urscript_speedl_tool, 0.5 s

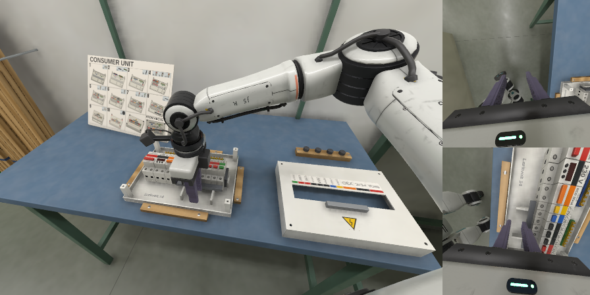R -72 429 290, 0 100 -1, 16 1 99, 30. L -424 310 86, 0 100 0, 9 0 100, 55. Base. Camera 474, 0 66 75, 100 0 0

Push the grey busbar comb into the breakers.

speedl(in_tool([0.001, -0.020, 0.000, 0.00, 0.00, 0.00]), a=5) # right
rq_move(193) # right
speedl(in_tool([0.000, 0.000, 0.000, 0.00, 0.00, 0.00]), a=5) # left
rq_move(145) # left
set_base([0.000, 0.000, 0.000])
